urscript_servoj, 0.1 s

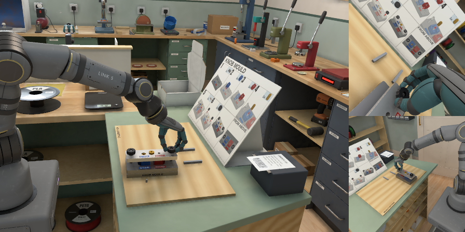R joints 65 22 76 112 -45 32 34, 516 25 938, -2 1 -100, 100 2 -2, 19, tips 13 25 104, 20 56 105, 5 57 105. Torso joints 473. Base. Camera 305 -785 1398, 24 89 -39, 97 -23 5
servoj([1.1423, 0.3857, 1.3315, 1.9554, -0.7834, 0.5559, 0.5974])
rq_move(195)
set_thumb([0.013, 0.025, 0.104])
set_index([0.020, 0.056, 0.105])
set_middle([0.005, 0.057, 0.105])
set_torso([0.473])
set_base([0.000, 0.000, 0.0000])

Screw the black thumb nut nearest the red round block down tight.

servoj([0.6728, 0.3009, 0.9889, 1.8831, -1.0107, 0.8905, 1.4607])
rq_move(242)
set_thumb([0.014, 0.035, 0.101])
set_index([0.020, 0.049, 0.103])
set_middle([0.005, 0.051, 0.103])
set_base([0.000, 0.000, -0.0002])
